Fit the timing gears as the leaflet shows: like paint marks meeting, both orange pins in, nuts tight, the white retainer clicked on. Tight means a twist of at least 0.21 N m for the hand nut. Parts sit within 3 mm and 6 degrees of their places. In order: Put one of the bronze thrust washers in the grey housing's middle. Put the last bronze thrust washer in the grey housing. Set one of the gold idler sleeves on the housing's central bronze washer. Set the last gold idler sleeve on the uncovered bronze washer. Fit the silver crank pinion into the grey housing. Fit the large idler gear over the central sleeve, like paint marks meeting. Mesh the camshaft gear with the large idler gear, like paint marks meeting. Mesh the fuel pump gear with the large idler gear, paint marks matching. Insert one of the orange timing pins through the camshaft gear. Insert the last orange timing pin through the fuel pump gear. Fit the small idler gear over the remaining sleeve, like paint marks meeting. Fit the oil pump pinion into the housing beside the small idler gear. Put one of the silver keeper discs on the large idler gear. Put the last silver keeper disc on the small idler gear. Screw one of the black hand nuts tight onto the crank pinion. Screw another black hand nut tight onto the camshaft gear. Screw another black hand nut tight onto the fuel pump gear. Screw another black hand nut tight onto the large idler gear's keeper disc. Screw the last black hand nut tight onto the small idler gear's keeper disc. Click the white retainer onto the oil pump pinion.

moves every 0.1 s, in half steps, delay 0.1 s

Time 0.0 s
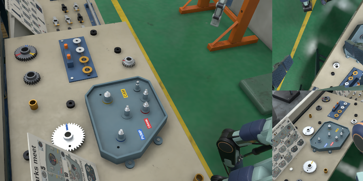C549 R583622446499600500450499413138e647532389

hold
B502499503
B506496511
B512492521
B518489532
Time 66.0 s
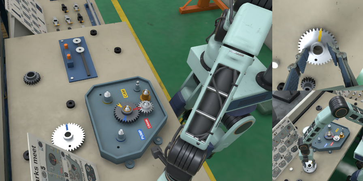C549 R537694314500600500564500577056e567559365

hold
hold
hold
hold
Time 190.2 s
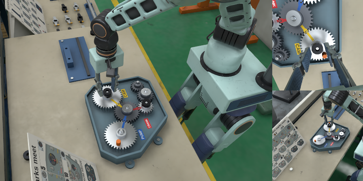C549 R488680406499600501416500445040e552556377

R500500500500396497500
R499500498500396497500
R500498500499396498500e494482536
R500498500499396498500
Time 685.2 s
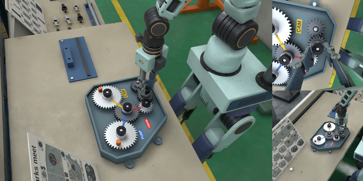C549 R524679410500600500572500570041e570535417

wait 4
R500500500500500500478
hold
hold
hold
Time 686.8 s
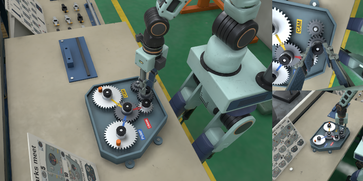C549 R524679410500600500572500570031e570535417

R500500500500500500509
hold
hold
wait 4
R500500500500500500478
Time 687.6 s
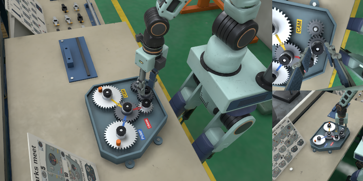C549 R524679410500600500572500570040e570535417

hold
hold
hold
hold
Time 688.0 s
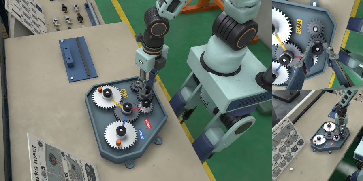C549 R524679410500600500572500570032e570535417

hold
hold
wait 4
R500500500500500500514
R500500500500500500509
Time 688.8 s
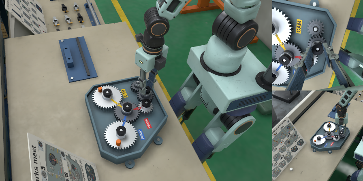C549 R524679410500600500572500570031e570535417

hold
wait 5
R499500498500500500478
hold
R500500500
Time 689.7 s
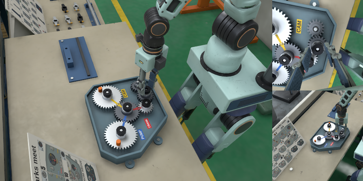C549 R524679410500600500572500570040e570535417

hold
hold
hold
hold
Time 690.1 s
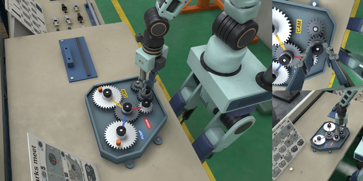C549 R524679410500600500572500570031e570535417

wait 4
R500500500498500501515
R500500500498500501509
hold
hold
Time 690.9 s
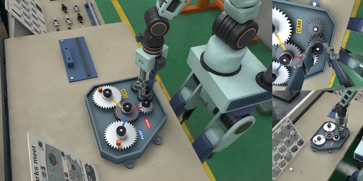C549 R524679410499600500572500570038e570535417

hold
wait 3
R500500500500500500478
hold
hold
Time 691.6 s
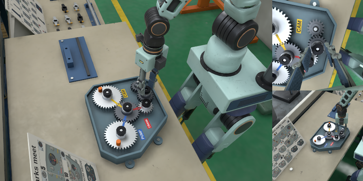C549 R524679410499600500572501570038e570534417

hold
hold
hold
hold
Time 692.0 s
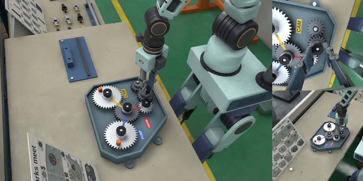C549 R524679410499600500572501570031e570534417

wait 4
R499500498500500500514
R499500498500500500509
hold
hold
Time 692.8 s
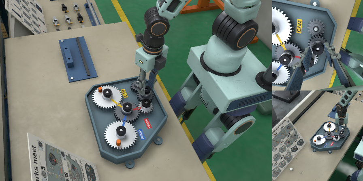C549 R523679410499600500572501570041e570535417

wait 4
R500500500500500500478
hold
hold
hold
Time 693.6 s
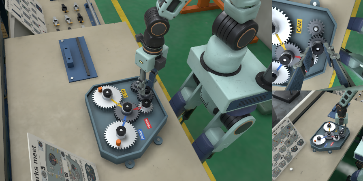C549 R524679410500600500572500570032e570535417

hold
hold
hold
hold
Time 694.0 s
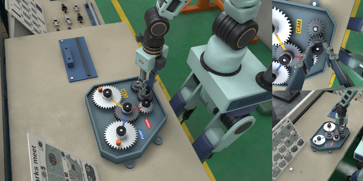C549 R524679410500600500572500570031e570535417

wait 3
R500500500500500500514
R499500498500500500509
hold
hold
R501500502
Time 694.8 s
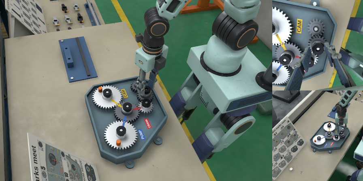C549 R523679410500600500572500570040e570535417

hold
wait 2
R500500500500500500478
hold
hold
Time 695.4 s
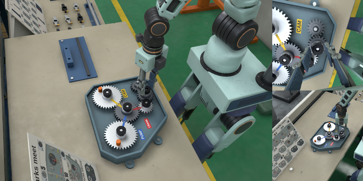C549 R524679410500600500572500570036e570535417

hold
hold
hold
hold
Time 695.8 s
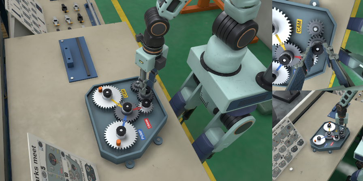C549 R524679410500600500572500570031e570535417

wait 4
R499500498500500500515
R499500498500500500509
R500500500
hold
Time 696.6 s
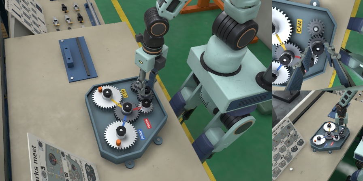C549 R523679410500600500572500570041e570535417

hold
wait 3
R500500500500500500478
hold
hold
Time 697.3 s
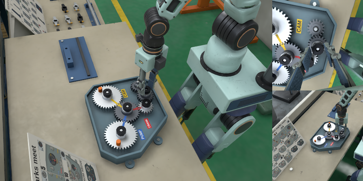C549 R524679410500600500572500570035e570535417

hold
hold
hold
hold
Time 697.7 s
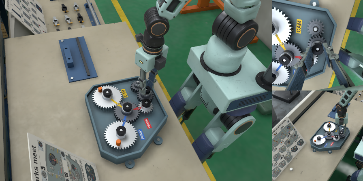C549 R524679410500600500572500570031e570535417

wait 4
R499500498500500500514
R499500498500500500509
hold
hold
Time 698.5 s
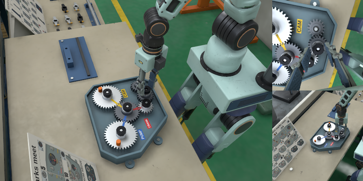C549 R523679410500600500572500570041e570535417

R501500502
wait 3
R500500500500500500478
hold
hold
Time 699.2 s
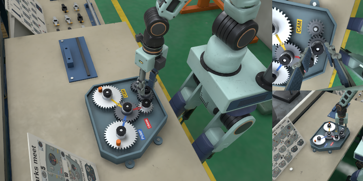C549 R524679410500600500572500570038e570535417

hold
hold
hold
hold
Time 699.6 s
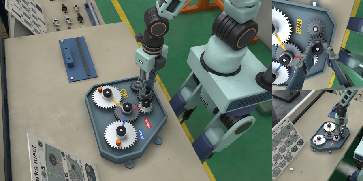C549 R524679410500600500572500570031e570535417

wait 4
R499500498500500500515
R499500498500500500509
hold
hold
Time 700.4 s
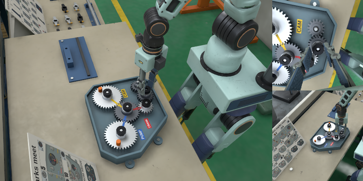C549 R523679410500600500572500570041e569535417

hold
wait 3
R501500502500500500478
hold
R500500500
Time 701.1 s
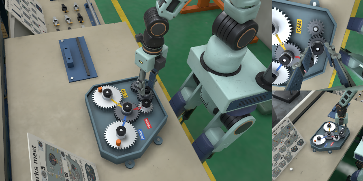C549 R524679410500600500572500570036e570535417

hold
hold
hold
hold
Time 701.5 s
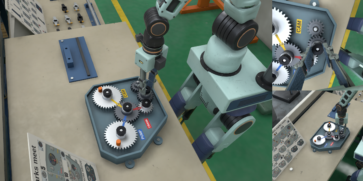C549 R524679410500600500572500570031e570535417

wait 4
R500500500500500500514
R500500500500500500509
hold
hold
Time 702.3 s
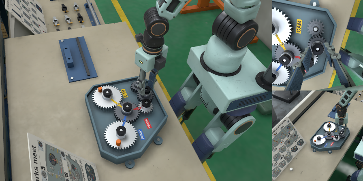C549 R524679410500600500572500570041e570535417

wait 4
R500500500500500500478
hold
hold
hold
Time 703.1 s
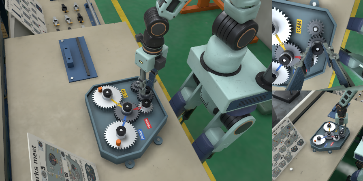C549 R524679410500600500572500570032e570535417

hold
hold
hold
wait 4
R499500498500500500514
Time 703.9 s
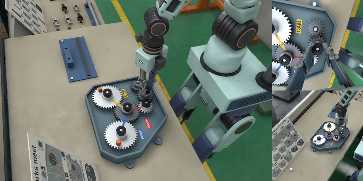C549 R524679410500600500572500570031e570535417

R499500498500500500509
R500500500
hold
hold
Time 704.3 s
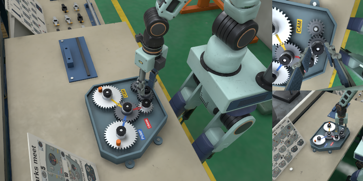C549 R524679410500600500572500570040e569535417

hold
hold
hold
R500500500500500500478
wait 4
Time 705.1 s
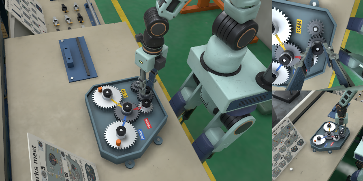C549 R524679410500600500572500570032e570535417

hold
hold
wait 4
R500500500500500500515
R500500500500500500509
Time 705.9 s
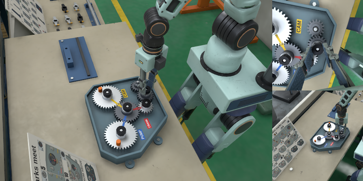C549 R524679410500600500572500570031e570535417

hold
hold
hold
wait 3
R500500500500500500478
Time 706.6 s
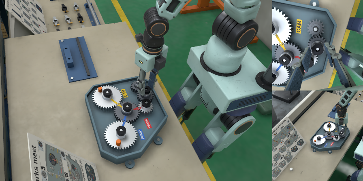C549 R524679410500600500572500570040e570535417

hold
hold
hold
hold
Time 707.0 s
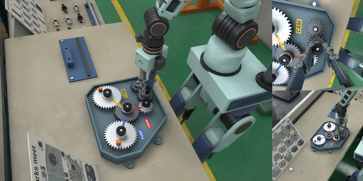C549 R524679410500600500572500570032e570535417

hold
hold
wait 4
R500500500500500500514
R500500500500500500509
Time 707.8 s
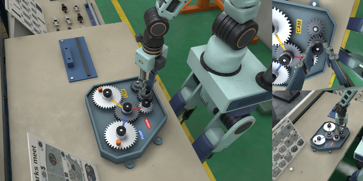C549 R524679410500600500572500570031e570535417

hold
hold
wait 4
R499500498500500500478
hold
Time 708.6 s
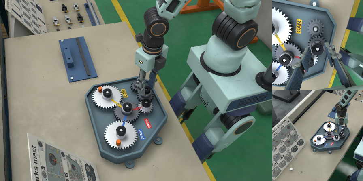C549 R524679410500600500572500570040e570535417

R500500500
hold
hold
hold
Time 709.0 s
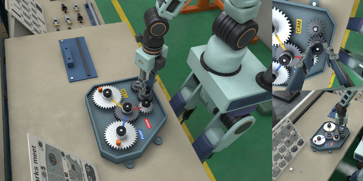C549 R524679410500600500572500570031e569535417

hold
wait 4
R500500500498500501515
R500500500498500501509
hold
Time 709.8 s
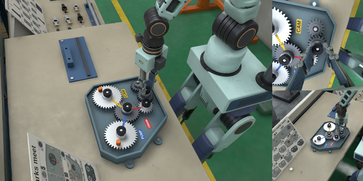C549 R524679410500600500572500570033e570535417

hold
R500500500
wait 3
R500500500500500500478
hold
hold
